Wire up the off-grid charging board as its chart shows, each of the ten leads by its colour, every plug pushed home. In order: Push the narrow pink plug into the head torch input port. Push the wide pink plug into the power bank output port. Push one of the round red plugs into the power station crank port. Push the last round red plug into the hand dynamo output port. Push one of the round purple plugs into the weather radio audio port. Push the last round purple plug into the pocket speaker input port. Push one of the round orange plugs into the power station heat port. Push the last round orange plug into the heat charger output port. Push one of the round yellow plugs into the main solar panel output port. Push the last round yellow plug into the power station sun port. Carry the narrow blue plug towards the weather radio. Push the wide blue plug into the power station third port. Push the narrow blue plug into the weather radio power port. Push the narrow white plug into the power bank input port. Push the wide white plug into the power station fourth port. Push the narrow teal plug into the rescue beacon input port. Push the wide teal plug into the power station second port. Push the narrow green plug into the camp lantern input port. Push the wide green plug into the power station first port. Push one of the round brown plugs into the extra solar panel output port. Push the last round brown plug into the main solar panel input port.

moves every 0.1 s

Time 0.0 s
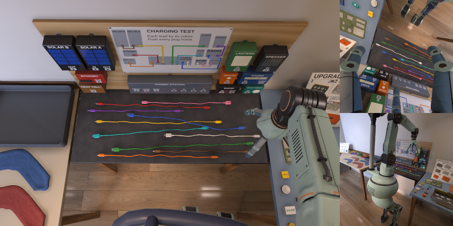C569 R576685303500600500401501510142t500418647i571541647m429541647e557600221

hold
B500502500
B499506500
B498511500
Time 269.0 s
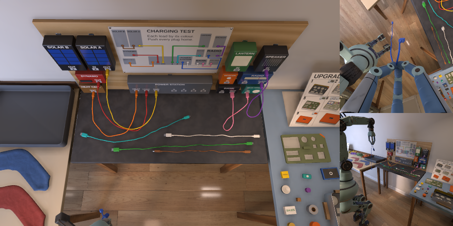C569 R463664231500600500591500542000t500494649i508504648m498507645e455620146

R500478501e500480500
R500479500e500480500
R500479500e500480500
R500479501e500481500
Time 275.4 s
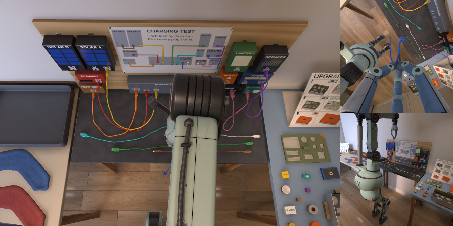C569 R511644288500600500591500542000t500494649i508504648m498507645e503598203

hold
hold
hold
hold
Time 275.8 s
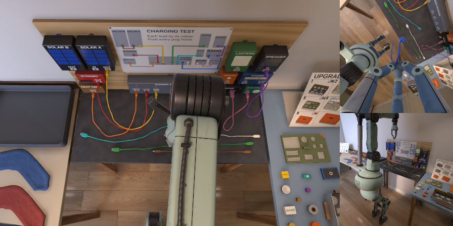C569 R511644288500600500591500542000t500494649i508504648m498507645e503598203

hold
hold
hold
hold
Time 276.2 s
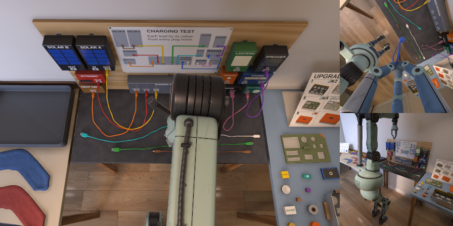C569 R511644288500600500591500542000t500494649i508504648m498507645e503598203

hold
hold
hold
hold
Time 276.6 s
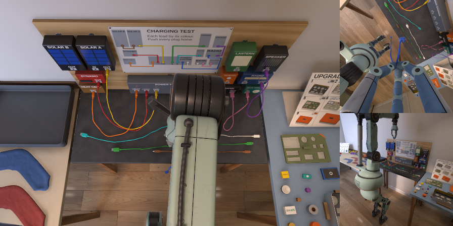C569 R511644288500600500591500542000t500494649i508504648m498507645e503598203

hold
hold
hold
hold
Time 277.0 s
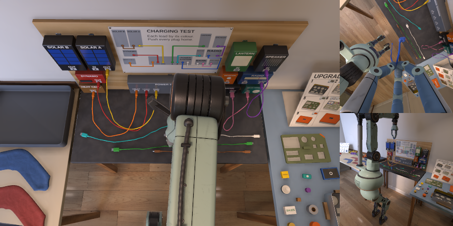C569 R511644288500600500591500542000t500494649i508504648m498507645e503598203

hold
hold
hold
hold
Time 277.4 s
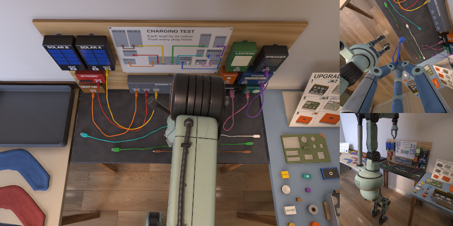C569 R511644288500600500591500542000t500494649i508504648m498507645e503598203

hold
hold
hold
hold
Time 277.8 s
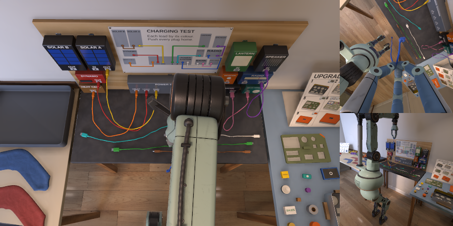C569 R511644288500600500591500542000t500494649i508504648m498507645e503598203

hold
hold
R501500502
R502500504501500500500
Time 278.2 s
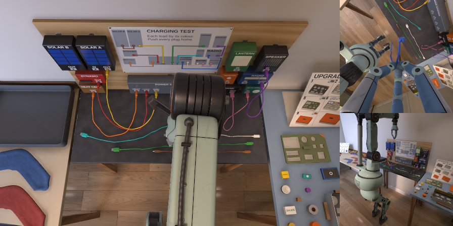C569 R511644289500600500591500542000t500494649i508504648m498507645e503598203

R504501507502501500500
R506501510502501500500
R507500515503501499500
R509500518504501499500
